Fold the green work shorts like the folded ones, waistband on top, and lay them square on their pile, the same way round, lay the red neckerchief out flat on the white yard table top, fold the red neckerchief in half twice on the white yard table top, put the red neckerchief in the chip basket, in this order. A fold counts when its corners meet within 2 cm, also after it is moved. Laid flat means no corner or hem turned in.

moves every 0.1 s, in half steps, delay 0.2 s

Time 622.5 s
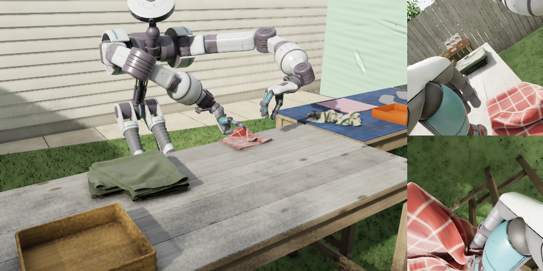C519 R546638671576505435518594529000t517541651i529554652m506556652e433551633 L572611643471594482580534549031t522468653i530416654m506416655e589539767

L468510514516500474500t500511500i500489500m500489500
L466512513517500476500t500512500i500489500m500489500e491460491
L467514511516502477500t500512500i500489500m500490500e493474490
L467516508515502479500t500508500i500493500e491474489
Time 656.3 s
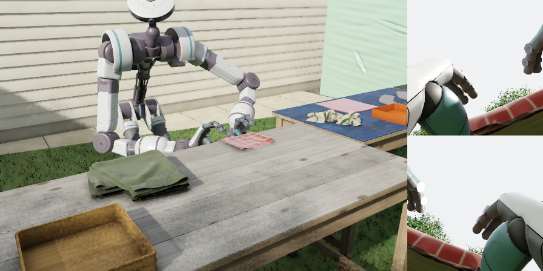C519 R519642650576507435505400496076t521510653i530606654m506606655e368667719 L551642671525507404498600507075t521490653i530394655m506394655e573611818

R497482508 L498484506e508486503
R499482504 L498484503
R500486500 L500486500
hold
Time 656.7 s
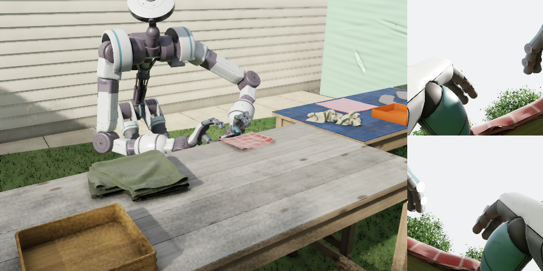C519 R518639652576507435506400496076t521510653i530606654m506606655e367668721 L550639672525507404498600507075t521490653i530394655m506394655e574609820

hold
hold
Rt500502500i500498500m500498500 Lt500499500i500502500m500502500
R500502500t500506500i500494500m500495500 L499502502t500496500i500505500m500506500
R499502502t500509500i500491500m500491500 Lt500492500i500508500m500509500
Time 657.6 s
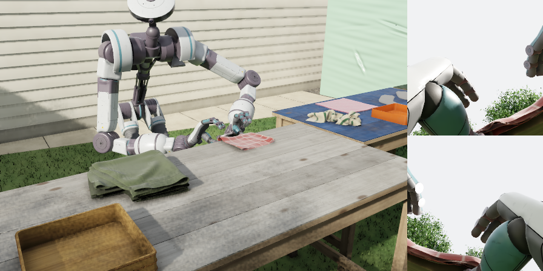C519 R518638652576507435505400496055t521520653i530596654m506596655e367668722 L550638673525507403498600507057t521482654i530404655m506404655e575608820

Rt500508500i500495500m500495500 Lt500490500i500505500m500506500
R500502500t500503500i500496500m500496500 L501500498t500497500i500504500m500504500
Rt500503500 Lt500496500i500502500
R501504498 L501502498t500497499i500504499m500502499
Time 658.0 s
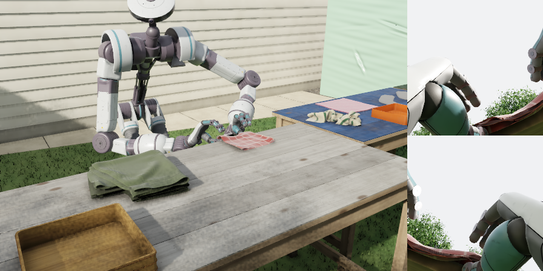C519 R518638652576507436506400496034t521530653i530585655m506585655e366668721 L550638673525507403498600506035t521470654i530415655m506414655e575609820

Rt501509498i500494499m500496499 L501502498t501492498i500506499m500503499
R501502498t501515496i500490497m500494498e500500493 L501502498t500499500i501500500m500501500
R501502498t499500500i500501500m499500500e500498493 L501502498i500498500
Rt499495502e500500497 L501502498i500497501m500499500
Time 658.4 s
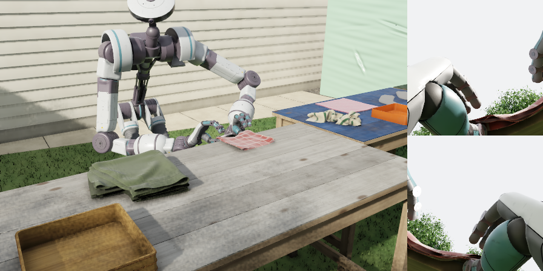C519 R518639652576507436506400496026t522535652i530580654m506582654e366668721 L550639672525507403498600506026t522465652i530420654m506418654e575609820

R500502500t499492502m500504501
Rt499494502 L501502498
Rt500496500
hold
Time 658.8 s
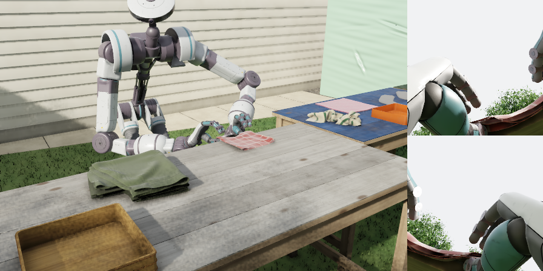C519 R518639652576507436506400496028t521535653i530583654m506583654e366668720 L550639672525507403498600506030t521467653i530417655m506417654e574609820

Rt500496500
hold
Rt500502500i500498500m500497500 L500502500t500503500i500497500m500497500
Rt500504500i500496500m500496500 L499506502t500506500i500494500m500494500
R501502498m500496500 L498510503t500509500i500491500m500491500
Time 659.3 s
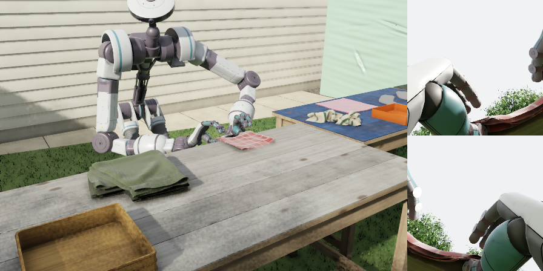C519 R518639652576507436506400496031t522532653i530583654m506583654e366668720 L550639672525507403498600506030t521468653i530417655m506417654e574609820

R500502500t499504500i500496500m500495500 L498512503501502498500t500511500i500490500m500489500
R500500500501502498500t499504500i500496500m500495500 L499510502t500511500i500489500m500489500
Rt499504500i500496500m500495500 L499510502t500510500i500490500m500490500
R502500501t500504500i500496500m500495500 L499510502
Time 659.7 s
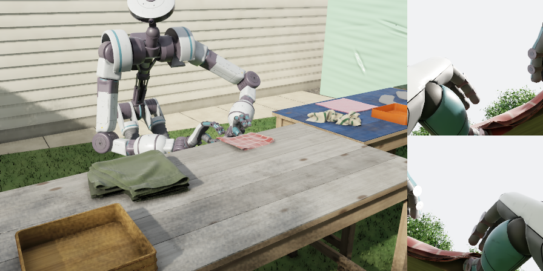C519 R518640652576507436506400495022t522535653i530578654m506578654e366668720 L550641672525507403498600507051t521478654i530406655m506406654e574610820

R500502500t500504500i500496500m500495500 L500510500
Rt500505500i500496500m500495500 L501508498
Rt500504500i500495500m500495500 L500510500
Rt500505500i500495500m500495500 L502510501
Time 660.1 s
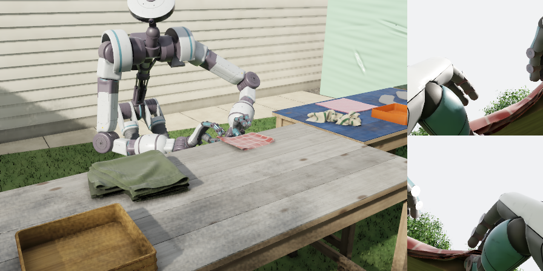C519 R518640652576507435505400495012t522540653i530573654m506572654e367668721 L549643672524507403499600507067t521485654i530398655m506398654e574611820

Rt499505500i500495500m500495500 L500510500
Rt499505500i500495500m500495500 L500510500
Rt499506500i500495500m500495500 L500510500
Rt500506500i500494500m500495500 L503508495
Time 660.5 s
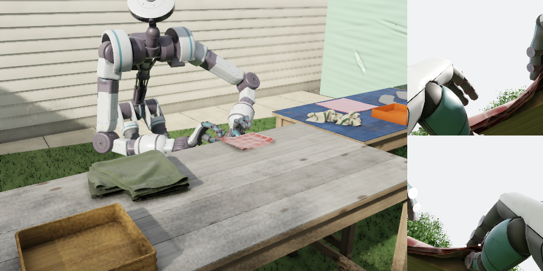C519 R518640652576507435505400495002t522544654i530568655m506566655e367668721 L550645672524507403499600507067t521486654i530398655m506398654e573611819

Rt500508499i500494499 L509506484
Rt501515495i499490496m500495497 L512504476502500501500
Rt502528490i499481493m501490495 L514504473e503502482
Rt503537484i498475489m501487493 L512508479
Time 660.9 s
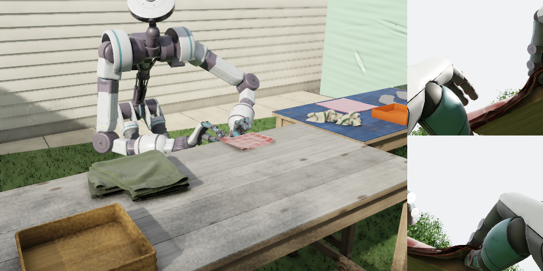C519 R518640652576507435505400495000t522545655i530566656m506563656e366668721 L551646671524507403499600507067t521486654i530398655m506398654e573613818

Rt503536485 L508516489503498500500
L503524495
L501524498
L501518498
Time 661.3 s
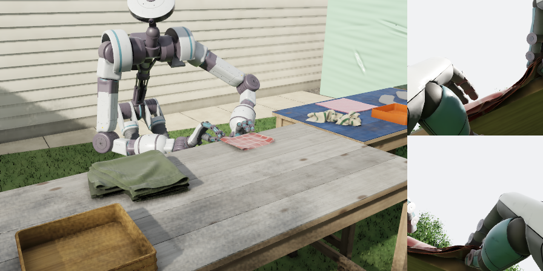C519 R518640652576507435505400495000t522545655i532564655m505562655e366668722 L553648667525509404498600508067t521486654i530398655m506398654e573614815

L501510498
hold
hold
hold
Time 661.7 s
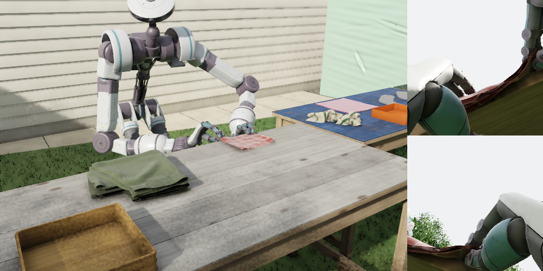C519 R518640652576507435505400495000t522545655i532564655m505562655e366668721 L553651667525509404498600508068t521486654i530397655m506397654e572616814

Li500501499
R500500500 Lm500502500
R499500502 L499502502
R498500503 L498502506i500502500
R498500506t502530489i497481492m501490495 L497502508m501503500
R498500506499498502500t501523492i497486494m501493496 L497502508
R498500506t501520494i496489496m501494497 L495502507499500502500
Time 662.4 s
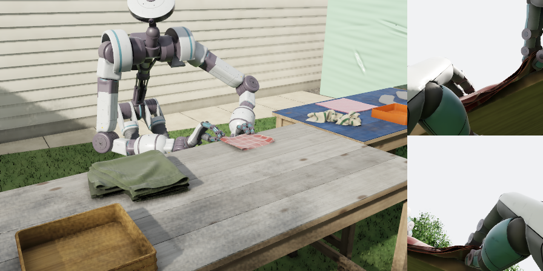C519 R518640652576507435505400495000t522545655i532564655m505562655e366668722 L552651667525509404498600509069t521486653i530397654m506396655e572616815

R498500503t501519494 L497498505
L498490503m500504500
Ri498488495 L502480501i499502501
L501474498498500499500
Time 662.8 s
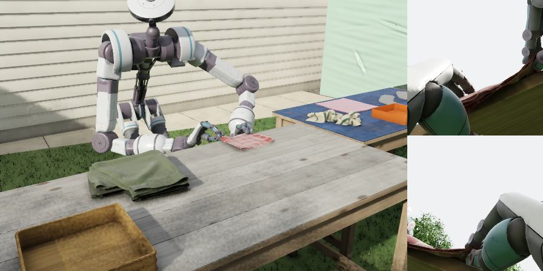C519 R517640654576507436506400495000t521546654i531564655m505562655e365668722 L552651669525509404498600508068t521486653i530398654m506397655e571616815

L502472497496502499500i500499500m499499500
L502474497494502498500m499498500e506490495
L502478497e506490495
L501482498e506492499
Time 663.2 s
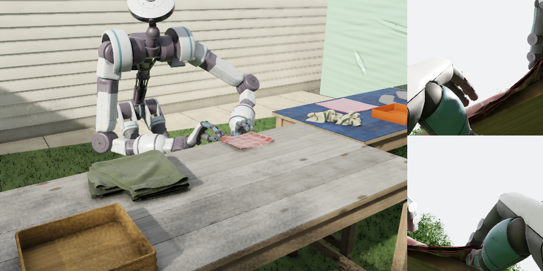C519 R517640654576507436506400495000t520547654i531565655m505562655e365668722 L552646668525507403498600507066t521486653i529399655m506400655e572614816

L500488500m500499500e503496502
Le502498501
R500500500
hold
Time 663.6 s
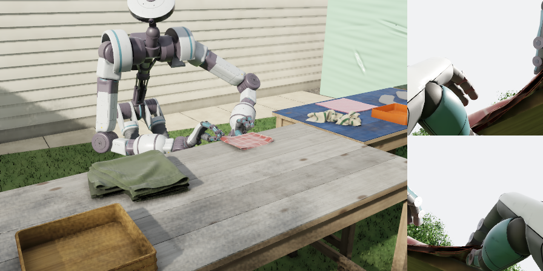C519 R517640654576507436506400495000t520547654i531565655m505562655e365668722 L552643668524505403499600505067t521486653i530398654m505398655e573612816

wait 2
L499498502500498500500
L497496505
L494494508
L495494511
L494494513
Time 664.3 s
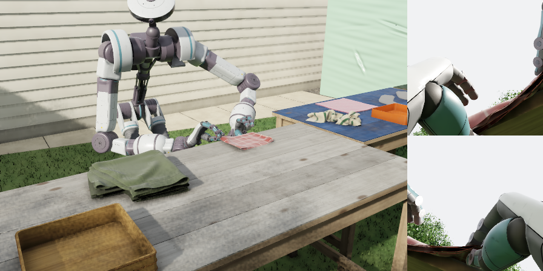C519 R517640654576507436506400495000t520547654i531565655m505562655e365668722 L552642668525505403498600505068t521486653i530398654m505398655e573612816

L494494513
L492492511
L494490508
L495486507
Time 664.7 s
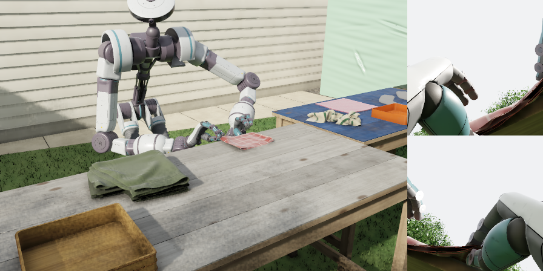C519 R517640654576507436506400495000t520547654i531565655m505562655e365668722 L551641671525506403499600505068t521486653i530398654m505398655e574611818

L498486503
L499486502
L500488500
L500490500
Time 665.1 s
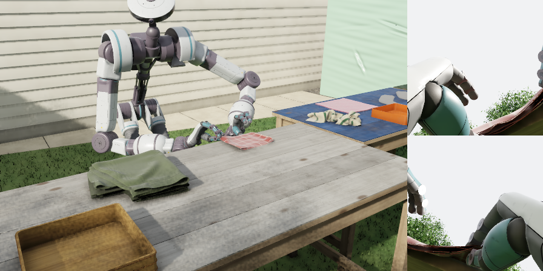C519 R517640654576507436506400495000t520547654i531565655m505562655e365668722 L550638672525505403499600505068t521486653i530398654m505398655e574610820

hold
hold
hold
Lt500497500i500504500m500504500
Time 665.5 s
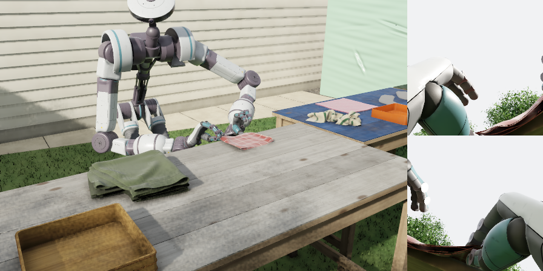C519 R517640654576507436506400495000t520547654i531565655m505562655e365668722 L550637672525505403499600505068t521486653i530398654m505398655e575609820

Lt500495500i500505500m500505500
Li500505500m500505500
Lt500496500i500505500m500505500
Lt500496500i500505500m500505500
Lt500496500i500505500m500505500
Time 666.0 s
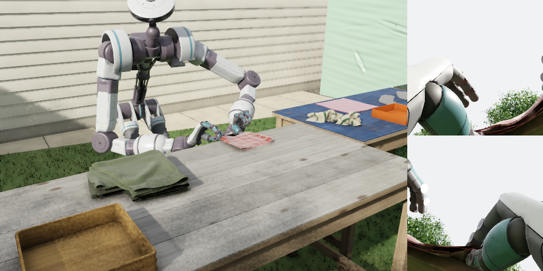C519 R517640654576507436506400495000t520547654i531565655m505562655e365668722 L550637672525505403499600505059t521482654i530403654m506403655e575609820

Lt500496500i500505500m500506500
Lt500496500i500505500m500505500
Lt500496500i500505500m500506500
Lt500495500i500505500m500506500
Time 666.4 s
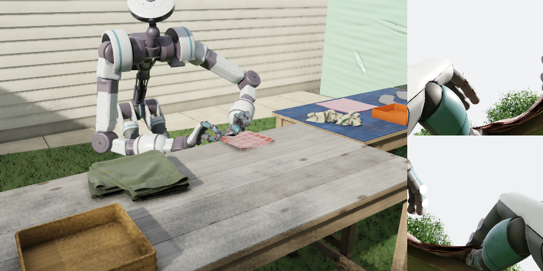C519 R517640654576507436506400495000t520547654i531565655m505562655e365668722 L550637672525505403499600505048t522478654i530409655m506409655e575609820

Lt500495500i500505500m500506500
Lt500495500i500505500m500506500
Lt500495500i500505500m500506500
Lt500495500i500505500m500506500
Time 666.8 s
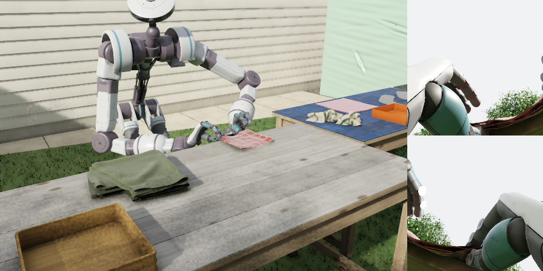C519 R517640654576507436506400495000t520547654i531565655m505562655e365668722 L550637672525505403499600505036t522472654i530415655m506417655e575609820

Lt500494500i500505500m500506500
Lt500494500i500505500m500506500
Lt500494500i500505500m500506500
Lt499494500i500505500m500506500
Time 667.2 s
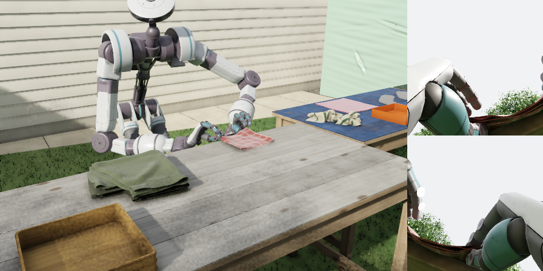C519 R517640654576507436506400495000t520547654i531565655m505562655e365668722 L550637672525505403499600505023t522466654i530421655m506424655e575609820

Lt499494500i500505500m500506500
Lt500494500i500505500m500506500
Lt500494500i500505500m500506500
Lt500494500i500505500m500506500
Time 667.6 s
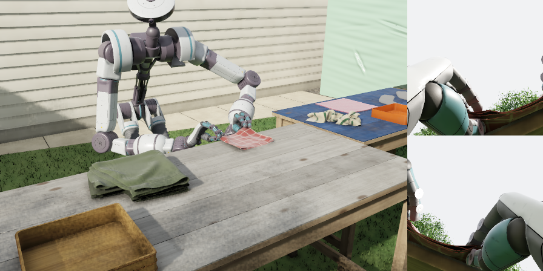C519 R517640654576507436506400495000t520547654i531565655m505562655e365668722 L550637672525505403499600505009t521459654i530427655m506431655e575609820

Lt500494500i500506500m500506500
Lt500493499i500506500m500504499
Lt500491499i500507499
Lt500490497i500506498m501504498
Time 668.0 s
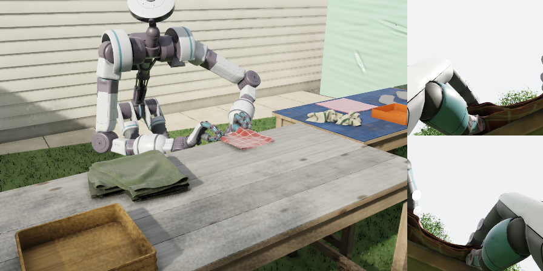C519 R517640654576507436506400495000t520547654i531565655m505562655e365668722 L550637672525505403499600505000t521455655i530432655m505437656e575609820

Lt502478493i499514495m501508496
Lt503467487i499521491m501512494
Lt504464485i499523490m501513493
hold
hold
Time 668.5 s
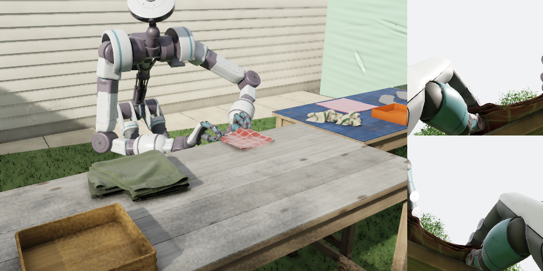C519 R517640654576507436506400495000t520547654i531565655m505562655e365668722 L550637672525505403499600505000t522454655i531434656m505439655e575609820

L500502500m502508495
L500504500
L500504500
L500504500
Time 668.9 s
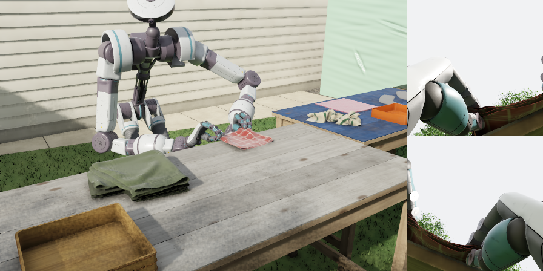C519 R517640654576507436506400495000t520547654i531565655m505562655e365668722 L550637672525505403499600505000t522453654i528434656m505441654e575609820

L500504500
L500504500
L500504500
L500504500
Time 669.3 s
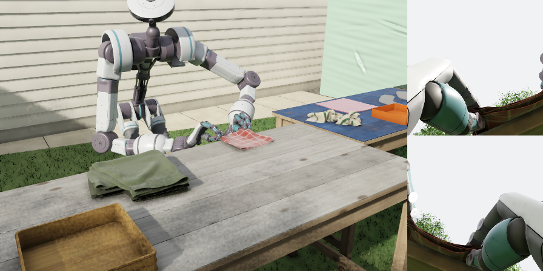C519 R517640654576507436506400495000t520547654i531565655m505562655e365668722 L550638672525505403499600505000t522453654i528434656m506441654e574609820

L500504500502500501500
L500504500
L500504500
L500504500
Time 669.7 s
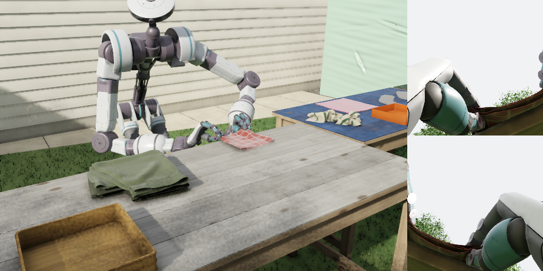C519 R517640654576507436506400495000t520547654i531565655m505562655e365668722 L550638672525506403498600505000t522453654i528434656m506441654e574610820

L500504500
L500504500
L500504500
L500504500
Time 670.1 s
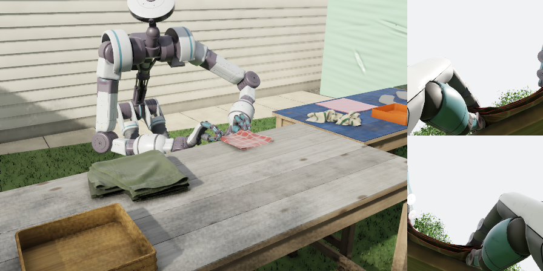C519 R517640654576507436506400495000t520547654i531565655m505562655e365668722 L550639672525506403498600506000t522453654i528434656m506441654e574610820

hold
hold
hold
hold
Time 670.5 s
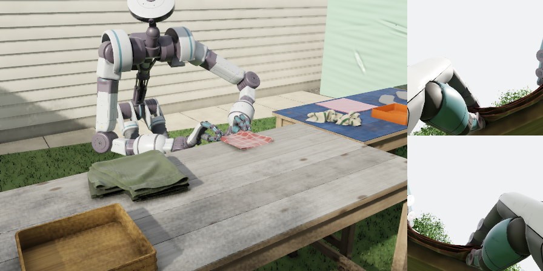C519 R517640654576507436506400495000t520547654i531565655m505562655e365668722 L550640672525506403498600506000t522453654i528434656m506441654e574610820

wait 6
Le491510513
Le479522522
L497500500e473530528
Le471532526
Le470532525
Le470532525
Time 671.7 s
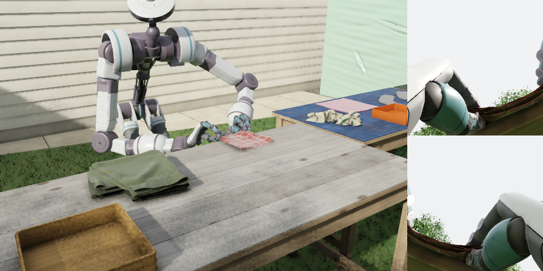C519 R517640654576507436506400495000t520547654i531565655m505562655e365667722 L550640672525506403498600506000t522453654i528434656m506441654e571614823

Le468532524
Le465534525
Le462534522
L498500499e461536521
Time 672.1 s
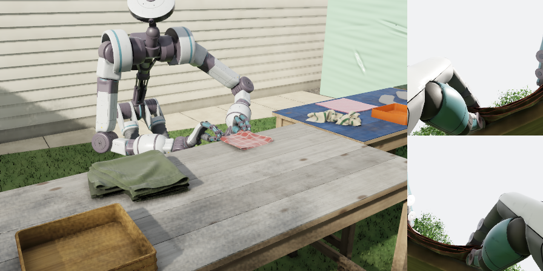C519 R517640654576507436506400495000t520547654i531565655m505562655e365668722 L550640672525506403498600506000t522453654i528434656m506441654e564620828

Le459536520
Le456538520
L500500500500500500500e454538519
Le454538516
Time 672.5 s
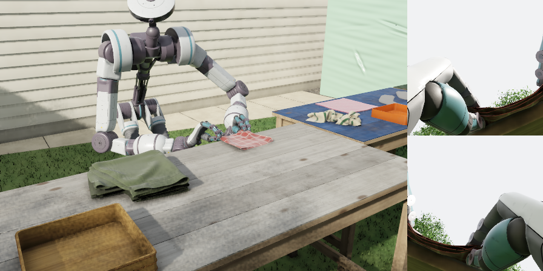C519 R517640654576507436506400495000t520547654i531565655m505562655e365667722 L550640672525506404498600506000t522453654i528434656m506441654e557627832

Le452536515
Le449536513
Le449536510
Le447538509
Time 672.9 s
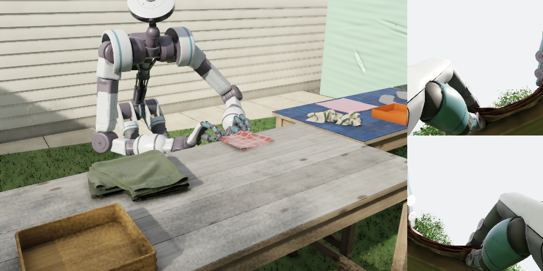C519 R517640654576507436506400495000t520547654i531565655m505562655e365668722 L550640672525507404498600506000t522453654i528434656m506441654e548635836

Le448536507
Le448534505
Re505502511 Le459526503
Re513508536
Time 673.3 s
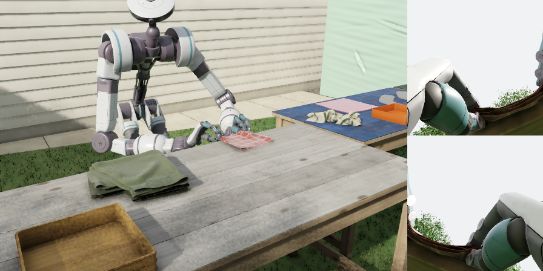C519 R517640654576507436506400495000t520547654i531565655m505562655e365668722 L550640672526507404498600506000t522453654i528434656m506441654e537642838

Re523510558
Re526510563
R500498500e528508561
Re530506558
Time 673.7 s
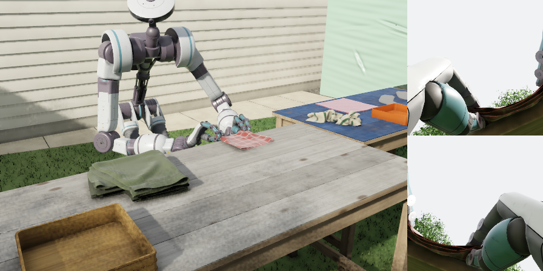C519 R517640653576507436506400495000t520547654i531565655m505562655e367669728 L550640672526507404498600506000t522453654i528434656m506441654e532645838

Re529504555
R500500500498500499500e529502552
Re530502551
R500496500500502500500e529500545 L498498499
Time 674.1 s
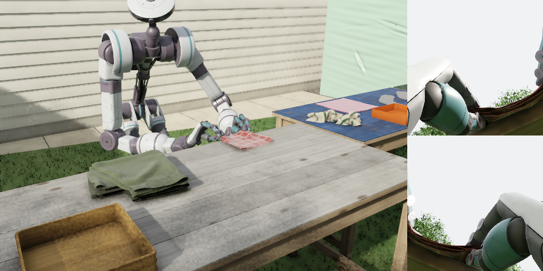C519 R517640653576507436506400495000t520547654i531565655m505562655e373670739 L550640672526506404498600506000t522453654i528434656m506441654e532645838

R501488498503502502500e520500531 L500488497504502501500e489506505
R502474497505502503500e513500519 L501476496507502500500e483506507
R502464494505500506500e514500515 L502468494510500503500e486504510
R504458491507502510500e522498518 L504460491514500505500e488504506
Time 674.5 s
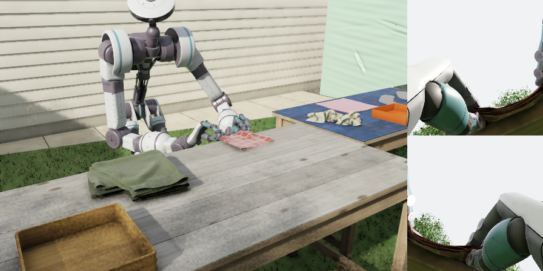C519 R517639653576508435506400495000t520547654i531565655m505562655e378670748 L550639672525507404498600507000t522453654i528434656m506441654e531646838

R509456484512502514500e531498519 L509458484518500506500e483510500
R514454480514502515500t503521493i499486495e543498518 L512456479521500505500
R516456474514502515500t503524492i498484494m501492496 L513456475521500505500
R515456472514502515500t503527490i498482493m501491496 L515456472519500504500
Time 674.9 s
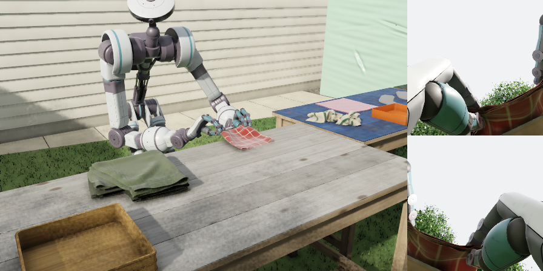C519 R518632651574516435512401489000t520547654i531565655m505562655e382670751 L551632670525517405495599517000t522453654i528434656m506441654e528647839

R515456472512500514500t504531488i498480492m501490495 L516456470518500503500
R515456472511500515500t505534486i499478490m501489494e554494489 L516456470517500504500
R516458470511502515500t505536485i499477490e554494479 L516456470517498504500
R516456467512502514500e561492480 L515456469517498504500
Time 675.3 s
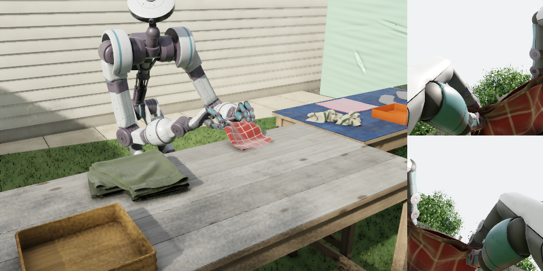C519 R521623646572530437522405480000t520546654i529564655m505561655e393669753 L554624665524531408493595530000t522453654i528434656m506441654e518655831

R519458467512502514500t505535485e570490481 L516458470519498504500
R520456468514502515500t505533486i498478490e575484480 L518458468521500505500e471520392
R520458468514502515500t505535485i497478490e578482477 L520462468521498505500e510504409
R519460467514502515500m503490494e577478474 L522462466520498507500e539492427
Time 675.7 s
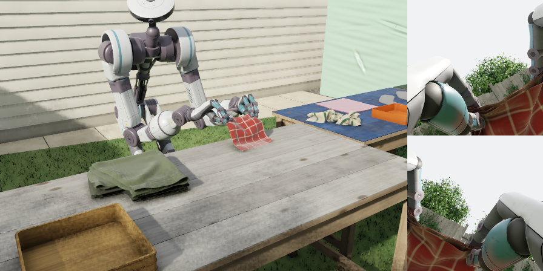C519 R525616640568542440531409472000t520547654i531563655m504561655e405668749 L557616658523542412490591541000t523453654i528434656m506441654e501666809

R520462468514502515500e578476470 L519462467520498507500e550488433
R520460465514504515500t504533486i497479490e579472465 L517458466521498505500e549484427
R518462464513504516500t504535485i496478490e577470461 L517460466521498505500
R517460466513502516500e571468452 L517460463519498504500
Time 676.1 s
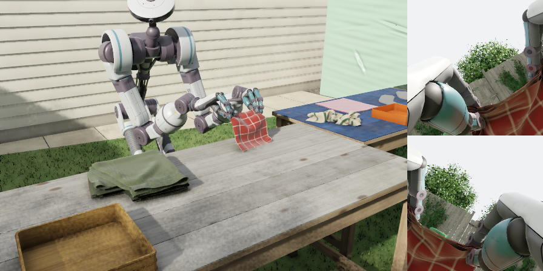C519 R529608634562554444540416463000t521547654i532563655m505561655e421664743 L561609652521555419486584553000t523453654i528434656m506441654e506666793

R514458466514502515500i499476489e555470433 L514460463519498504500
R512458466514502515500e535474412 L511458464518498506500
R507458466512504514500e521476402 L507458466518498506500
R504460463512504511500e510478399 L501460464515500503500
